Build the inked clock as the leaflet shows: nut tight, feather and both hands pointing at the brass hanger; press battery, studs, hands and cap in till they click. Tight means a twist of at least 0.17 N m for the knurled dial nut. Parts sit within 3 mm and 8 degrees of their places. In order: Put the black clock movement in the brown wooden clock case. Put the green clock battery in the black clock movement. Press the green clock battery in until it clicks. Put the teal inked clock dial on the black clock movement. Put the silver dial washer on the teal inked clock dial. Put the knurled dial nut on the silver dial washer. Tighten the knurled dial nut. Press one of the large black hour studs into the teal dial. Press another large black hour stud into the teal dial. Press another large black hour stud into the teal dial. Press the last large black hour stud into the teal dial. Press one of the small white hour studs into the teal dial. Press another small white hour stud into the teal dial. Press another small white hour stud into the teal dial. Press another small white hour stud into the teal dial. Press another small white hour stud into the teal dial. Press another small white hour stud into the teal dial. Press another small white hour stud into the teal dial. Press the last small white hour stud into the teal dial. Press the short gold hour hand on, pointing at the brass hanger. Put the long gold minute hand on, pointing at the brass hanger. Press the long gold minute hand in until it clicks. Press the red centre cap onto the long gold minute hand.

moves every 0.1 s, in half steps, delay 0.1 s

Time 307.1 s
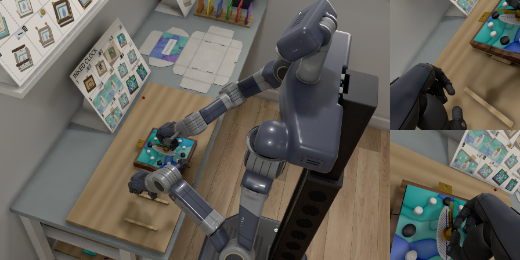C548 R495815511499600500426500567000t517537603i519558608m507544574r490540566l479539559e557786556 L480810455500600500573500432011t517471607i518435608m506456574r490460566l479461560e551784386

Rt501504501m500500497r500500497
Ri501494497m500500497r500500497l501500497
Rt501505501i501493497m500500497r500500497
Rm500500497r500500497l501501498
R502514503t501504501l500501499
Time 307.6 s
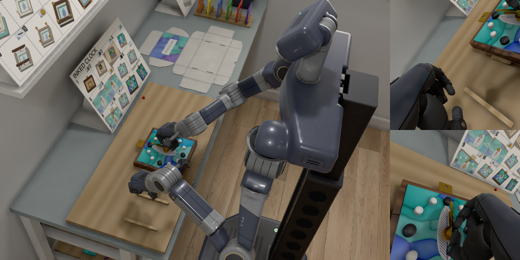C548 R495815511499600500426499567000t517537602i519558607m507544569r490540561l479539555e558786556 L480810455500600500573500432011t517471607i518435608m506456574r490460566l479461560e551784386

R501506502t501500503i500498499m500500502r500500502l500500501
R501502502t500494505i499505500m500500506
Rt501492503i499507500r500501504l500501504
R503502501t501491504i499507501m500499503r500501504l500500503
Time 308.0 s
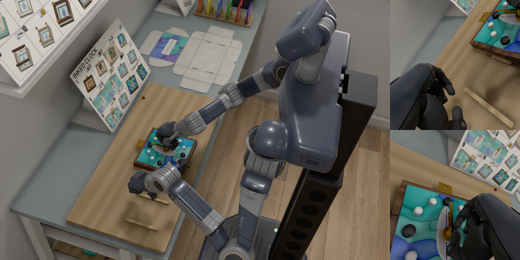C548 R495815511500600500426500567001t517536604i518560607m507544572r490540562l479539556e557786556 L480810455500600500573500432011t517471607i518435608m506456574r490460566l479461560e551784386

R504500499t500491504m500500502r500500502
R504490499t500492504r500500502l500500501
R504476502t500493503l500500501
R495466521500502500500t500501500r500500501
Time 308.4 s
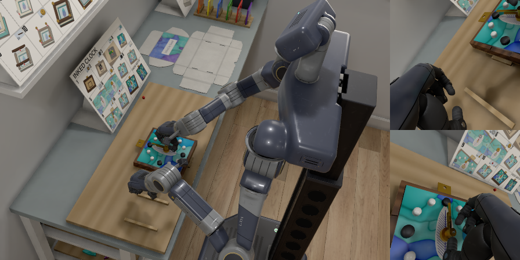C548 R495813511500600500426500567013t517526607i518565608m507544574r490541566l479540559e557785556 L480810455500600500573500432011t517471607i518435608m506456574r490460566l479461560e551784386

R485470552500508500500t500503499
R474480579500514500500e505488535
R469492592500516500500e510488539
R466498599501516502500e515492536
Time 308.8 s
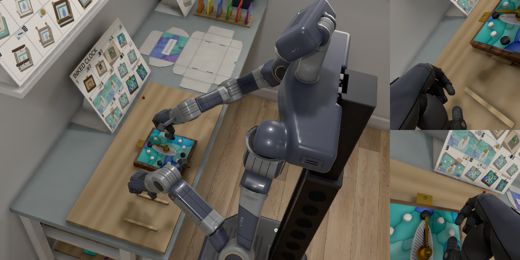C548 R490808524501600500431500573011t517528607i518565608m507544574r490541566l479539559e556783560 L480810455500600500573500432011t517471607i518435608m506456574r490460566l479461560e551784386

R466498602501516502500e516492533
R467498600500516500500e512488531
R467500600500516500500e508486529
R466500602501516502500e503484525
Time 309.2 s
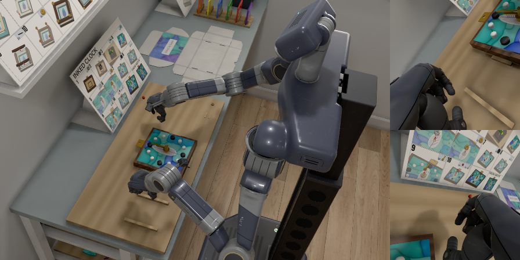C548 R482808546501600500441500581011t517528607i518565608m507544574r490541566l479539559e559781567 L480810455500600500573500432011t517471607i518435608m506456574r490460566l479461560e551784386

R466498602501516502500e497482524
R467498600500516500500e493480522
R466498599501516502500e489476520
R468500598501516502500
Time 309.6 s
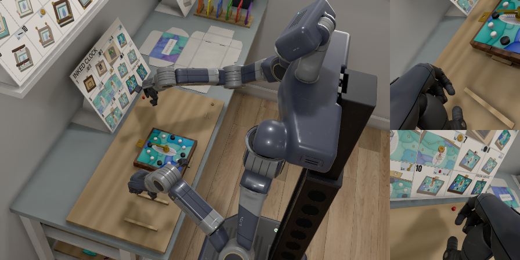C548 R474808569501600500451501587011t517528607i518565608m507544574r490541566l479539559e559777573 L480810455500600500574500432011t517471607i518435608m506456574r490460566l479461560e551784386

R468504595501514502500
R473518580501512502500
R482538554501510502500
R492548530
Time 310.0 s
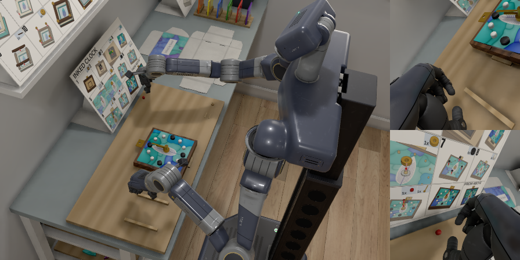C548 R467811588501600500461500592011t517528607i518565608m507544574r490541566l479539559e556772575 L480810455500600500573500432011t517471607i518435608m506456574r490460566l479461560e551784386

R498542511501502502500
R500528500
hold
R503502498
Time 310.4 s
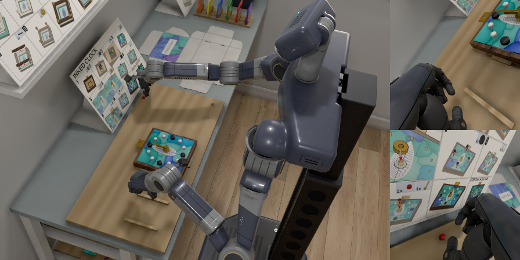C548 R466819591500600500462500593011t517528607i518565608m507544574r490541566l479539559e555773574 L480810455500600500573500432011t517471607i518435608m506456574r490460566l479461560e551784386

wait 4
R502498499
hold
R502498499
hold
hold
R502510499
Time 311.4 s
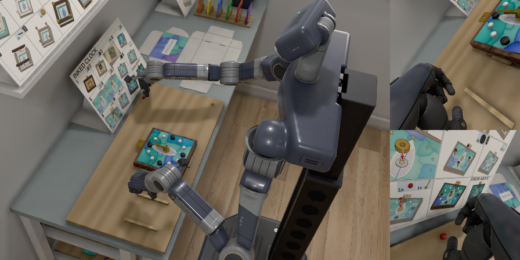C548 R466819590500600500462500593011t517528607i518565608m507544574r490541566l479539559e556773574 L480810455500600500573500432011t517471607i518435608m506456574r490460566l479461560e551784386

R503524498
R503530498
R503528501e499500498
R503524501
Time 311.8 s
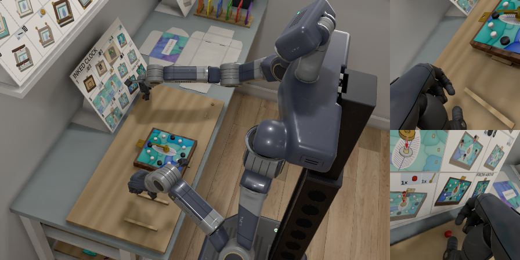C548 R466825590500600500462500593011t517528607i518565608m507544574r490541566l479539559e556774573 L480810455500600500573500432011t517471607i518435608m506456574r490460566l479461560e551784386

R503518501
R502512499
hold
hold
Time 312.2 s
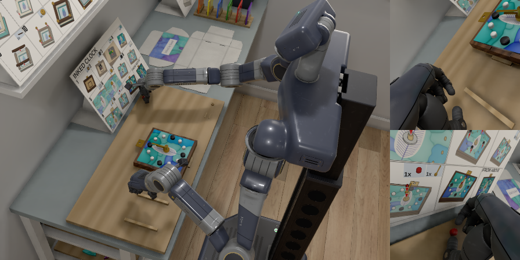C548 R466828590500600500462500592011t517528607i518565608m507544574r490541566l479539559e556775572 L480810455500600500573500432011t517471607i518435608m506456574r490460566l479461560e551784386

hold
Rt500504500i500495500
hold
Ri501494500
Rt500502500i501494500
Rt500502500i501494500
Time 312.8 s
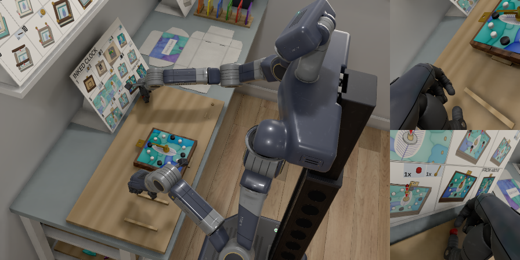C548 R466828590500600500462500593005t517532607i518560608m507544574r490541566l479539559e556775572 L480810455500600500573500432011t517471607i518435608m506456574r490460566l479461560e551784386

Rt500503500i500494500
Rt500500499i500498499
Rt501506496i501494495m500500498r500500498l500500499
Rt501511493i502490492m500500497r500500497l501500497
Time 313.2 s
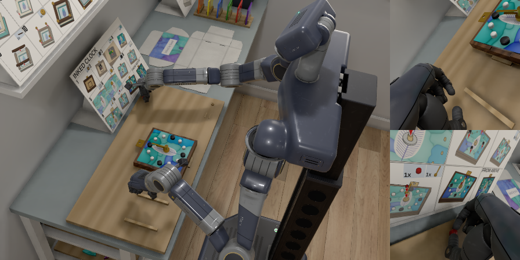C548 R466828590500600500462500593002t517533607i518556609m507544574r490541566l479539559e556775572 L480810455500600500573500432011t517471607i518435608m506456574r490460566l479461560e551784386

Rt502512493i503489492m500500497
Rt501511495i503488494m500500497r500500497l501501497
Rt500507497i502492496m500500497r500500497
Rt499505498i502493497m500500497l500500498
